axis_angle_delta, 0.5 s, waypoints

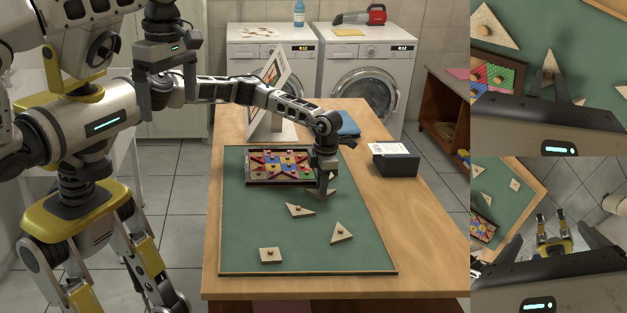R 340 -33 438, 0 0 -100, 0 -100 0, 110. L 454 462 34, 0 0 -100, 64 -77 0, 23. Base. Camera 876 -600 743, -50 72 -48, 83 56 -1

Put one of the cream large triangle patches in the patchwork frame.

right position: 0.0 0.0 -0.1
left position: -0.1 0.2 1.6; gripper: 0.0
base: -0.1 0.0 0.0
